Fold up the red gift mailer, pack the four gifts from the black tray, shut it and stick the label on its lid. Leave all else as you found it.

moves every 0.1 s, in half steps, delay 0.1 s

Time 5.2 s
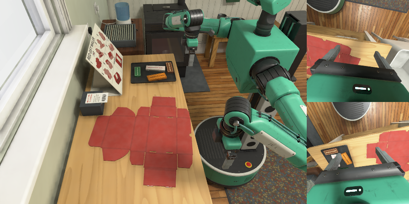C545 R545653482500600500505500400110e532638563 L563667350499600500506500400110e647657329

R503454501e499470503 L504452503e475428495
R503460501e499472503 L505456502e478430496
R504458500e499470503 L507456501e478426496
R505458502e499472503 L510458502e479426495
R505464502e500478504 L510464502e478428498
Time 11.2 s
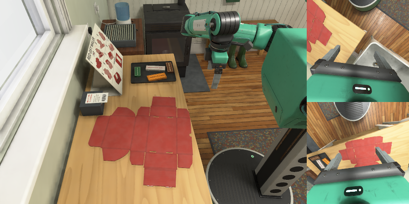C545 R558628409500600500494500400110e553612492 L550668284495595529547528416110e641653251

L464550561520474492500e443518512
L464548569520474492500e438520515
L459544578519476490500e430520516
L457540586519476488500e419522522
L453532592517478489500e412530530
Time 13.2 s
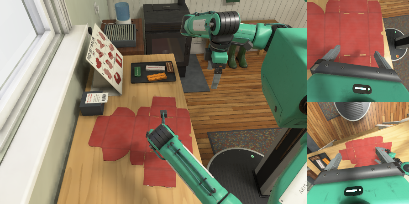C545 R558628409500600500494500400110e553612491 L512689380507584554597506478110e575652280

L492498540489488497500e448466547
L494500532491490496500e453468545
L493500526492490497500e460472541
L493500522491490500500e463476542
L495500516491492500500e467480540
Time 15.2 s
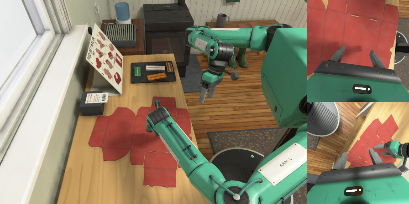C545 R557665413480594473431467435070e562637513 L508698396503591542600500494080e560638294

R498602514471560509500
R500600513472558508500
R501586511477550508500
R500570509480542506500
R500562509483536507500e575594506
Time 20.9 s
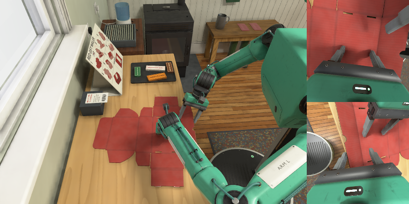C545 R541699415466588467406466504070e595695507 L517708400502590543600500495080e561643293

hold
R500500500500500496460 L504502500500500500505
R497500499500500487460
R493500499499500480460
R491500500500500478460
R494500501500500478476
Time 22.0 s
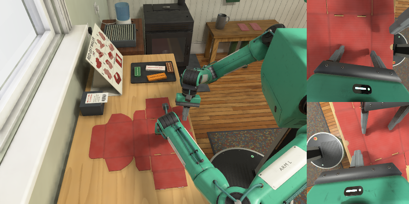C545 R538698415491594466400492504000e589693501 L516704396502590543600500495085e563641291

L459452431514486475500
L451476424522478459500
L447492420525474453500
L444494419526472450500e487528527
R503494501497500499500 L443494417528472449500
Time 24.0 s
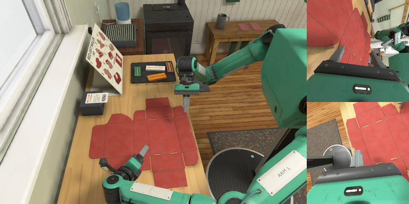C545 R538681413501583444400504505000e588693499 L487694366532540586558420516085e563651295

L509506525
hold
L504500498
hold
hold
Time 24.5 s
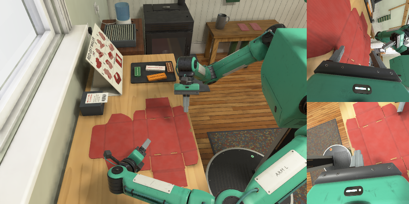C545 R538681413501583444400504505000e588693499 L489695373532540586558420516085e563653296

hold
R502500504 L505500502
hold
L505500502
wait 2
R526524516508496520540 L525506521483508524500
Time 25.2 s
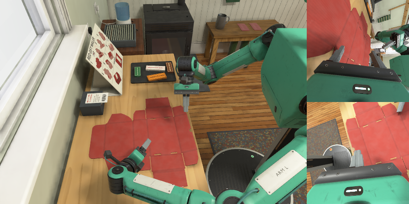C545 R538681413501583444400504505000e588693499 L489695373531540586558420516085e563653296

R547548530516492544540 L545510542469518548500
R558554537520492551540 L554506551463522555500
R557554536519492549540 L550508548463520553500
R553556533519492549524 L544510545464520553500e478462514
R550550530517492545500 L542508546464522553500
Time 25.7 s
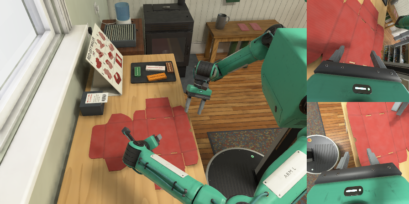C545 R549692420474585455405469497066e602697513 L499697382521570568586453522085e565645289

R530528518509494527500 L544506545464520553500
R512510505505498509500 L542504541467518549500
L524504524479512529500
L508502507
hold
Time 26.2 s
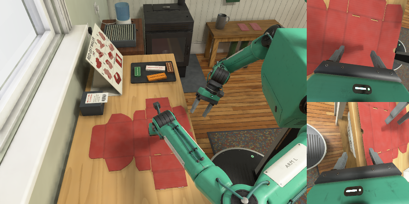C545 R556699424457581461414450490070e613698521 L508699393495591542599500512085e562634290

hold
L504500500501500502500
hold
L502514508
L501534520
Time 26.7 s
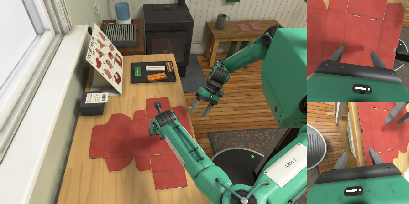C545 R555698424457581461414450490070e613698521 L509699393494590542599501512085e562634290

L501544524499502498500
L501542520
L502534512
L505528504
L512520501
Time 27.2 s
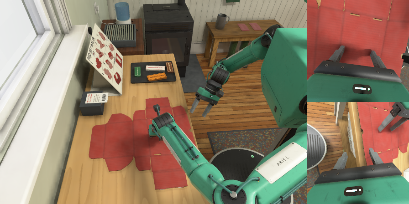C545 R555699424457581461414450490070e613698521 L508708398495591542599500511085e560640295

L523520501e493514517
L536520504e494510514
L541520506
L541520506
L541520506
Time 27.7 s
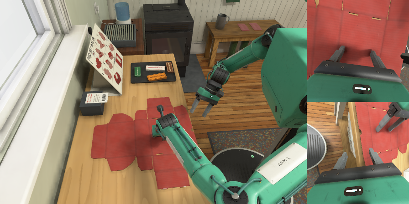C545 R555699424457581461414450490070e613698521 L512708399495590543599501511085e560639293

L541520506
L541520506
L534520505
L524520503
hold
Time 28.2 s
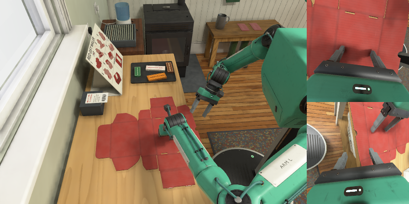C545 R555698424457581461414450490070e613698521 L520708399495590543599501512084e562639292

L513520502
hold
R495512496
R485530488
R477542483
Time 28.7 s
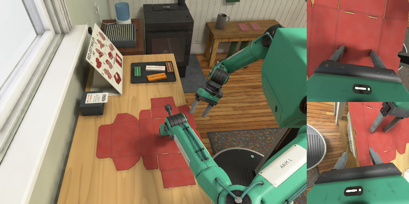C545 R554700424457581461414450490070e613698520 L520709399494590542599501512085e562639291

R476544481500498500500
R474538484e483500489
R468528487
R472506490
R484478495501500497500
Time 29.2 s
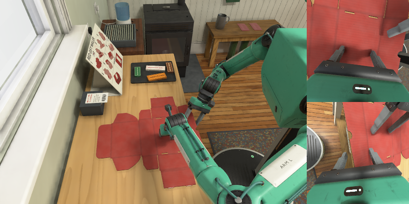C545 R546710419458582460414450489070e613700517 L520709399494590542599501512085e562639291

R487464498501500493500
R485458497501498488500
R485464497503498485500
R486474498503500480500
R488484499502502483500
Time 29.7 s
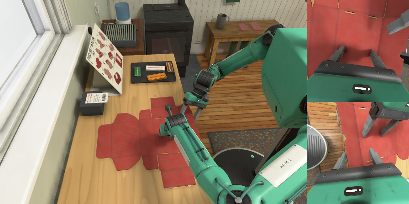C545 R542700418467586461409460488070e602697512 L520709399494590543599501512084e562639291

R496494500502500490500
R500498500
hold
hold
R500500500499500503460
R500502500499500503460e489492501
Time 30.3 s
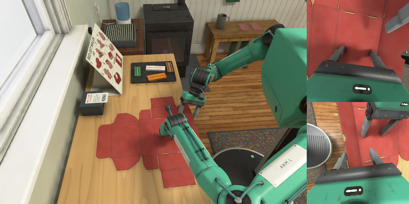C545 R540699418473589462407466487070e597696509 L520709399494590542599501512084e562639291

R500502500500502500460
R497502499500502500460
R499504498500500500468
R500504500
hold
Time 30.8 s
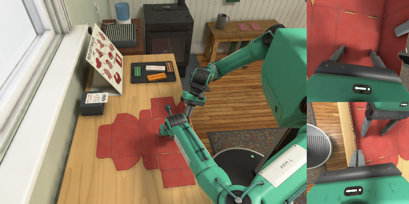C545 R541698418473588462407466488004e597695510 L520709399494590542599501511084e562640291

hold
R502504499501498497500
R500504500502498490500
R497504499502500486500
R497504499503500485500
R497504499502498483500
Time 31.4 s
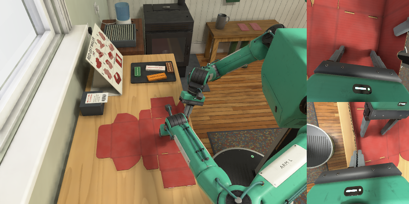C545 R539698418477590462405470488002e595694509 L520709399494590543599501511084e562640291

R496504500503498480500
R495504498502500478500
R495504498504500478500
R497504499502498483500
hold
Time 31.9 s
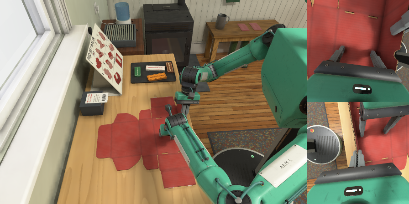C545 R537697418493593464402487488002e589692504 L520709399494590543599501512084e562640291

R503506501501500497500
hold
hold
L501478477
L492438450499500498500e510472477
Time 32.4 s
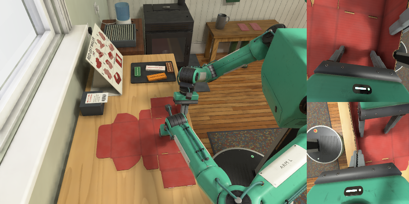C545 R537697418495593465401490488002e589692503 L521708399495591542599500511085e562640291

L478420437506494495500e517470468
L472436433514488484500e521488471
L462464427523482470500
L453484423531476459500
L450494422537472454500
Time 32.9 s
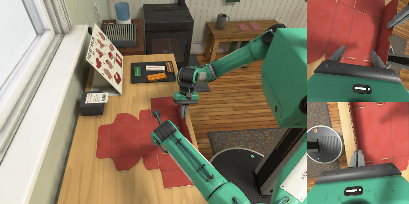C545 R537697418495593465401490488002e589692503 L512693380505584554596481521085e570634279

R503504501 L450494422538472455500
R502490504495498494500 L450494422536472456500
R499472507488498490500 L449492423535472455500
R497464511485500488500e479478511 L447492424535472455500
R498464513485500488500e476468524 L450492429532474458500
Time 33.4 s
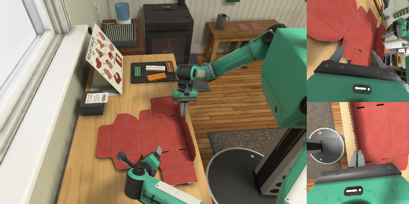C545 R536693418500591460401494487002e588691503 L497690357517554582569434529085e576643275

R494462514485500490500e481474515 L472496460521482475500
R494464514485502490500e487486500 L495500496507494492500
R496464513483502489500e488492495 L505500509
R495468512485500490500 L505502513
R497480508492500493500 L505508536
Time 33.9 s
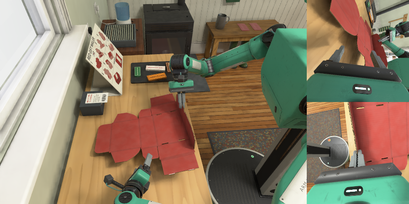C545 R534683422508584447401502488002e586687508 L491690351516540590555420526085e575648278

L505514561e458514554
L506518571e455514557
L506516571
L508516571
L507516566
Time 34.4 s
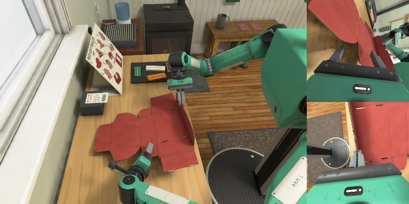C545 R534681423510583445401504488002e585686508 L492693367516540590555420526085e572650282

L505510540
hold
hold
hold
L505492502500498500460
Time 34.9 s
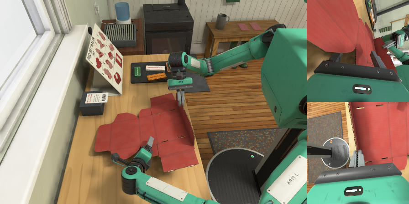C545 R534681423510583445401504488002e585686508 L492695374516540590555420526085e570652285

L509482504500498500460
L509478504500498500460
L510480506503498501460
L509480504503498501460
L512478505502500499476
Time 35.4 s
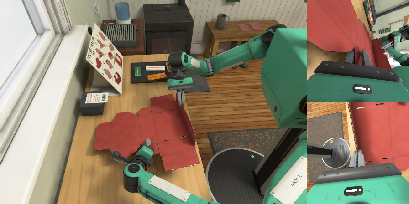C545 R534681423510583445401504487002e585686508 L493690375515539591554420526016e571650283

L508480503500498500500
L504482500
L503488501
hold
hold
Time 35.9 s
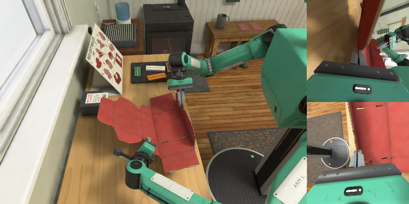C545 R534681422510583445401503487002e585686508 L495686376514539591553419526003e572649281

R505506497502504499500 L505500502500506518500
R510510493504506498500 L506500503501512531500
R511510490504508500500 L509502504500514534500e477508530
R511512490504508500500 L509506504501514536500e479510529
R511514490504506500500 L509508504502512535500e483516527
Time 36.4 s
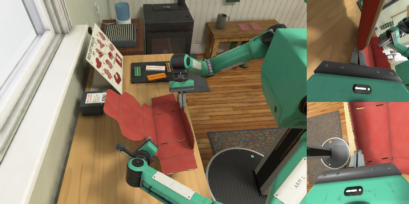C545 R535683421507585447400503491002e586687508 L496686377514541590570432521003e573649281

R509514491504506500500 L510508502504512534500
R508514489506506499500 L512510501505512536500
R508518489506506499500 L512512501505510536500
R508520489506506499500 L512514498505510536500
R507520487508504498500 L514516497508510537500
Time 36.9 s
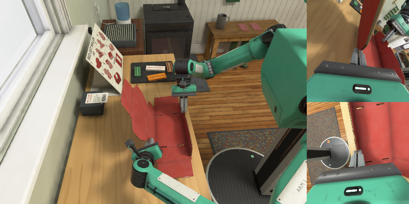C545 R537688417504588452400503497002e586688506 L498689377510542590590458510003e576652279

R507522487508504498500 L513520495508508537500
R507524487508504498500 L515522494507506535500
R507526487509502500500 L517522493510504536500
R505526488511502499500 L518524491510504533500
R503524489508500498500 L516526492509502527500
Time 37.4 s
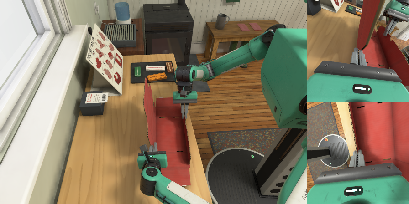C545 R538694414504592460400504500002e585689502 L501695375502537593599490502003e583659276

R503520492508500498500 L512522494508500520500
R503512496 L507512496
L504504500502500504500e477508525
hold
hold
